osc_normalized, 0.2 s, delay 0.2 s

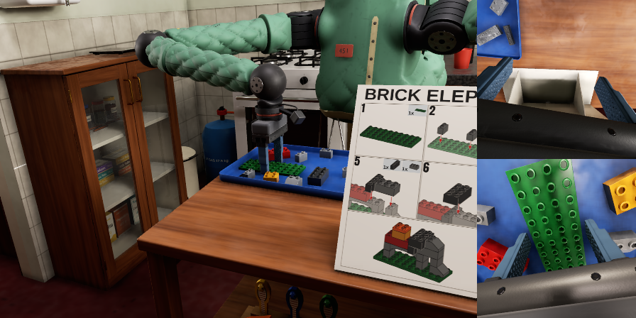R 642 -18 18, 0 0 -100, 99 14 0, 73. L 581 468 319, 0 0 -100, 0 100 0, 110. Camera 1479 538 400, -74 -58 -34, -60 80 -7

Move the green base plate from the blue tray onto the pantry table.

[0.006, 0.001, 0.000, 0.000, 0.000, 0.000, 0.07, 0.000, 0.000, 0.000, 0.000, 0.000, 0.000, -1.00]
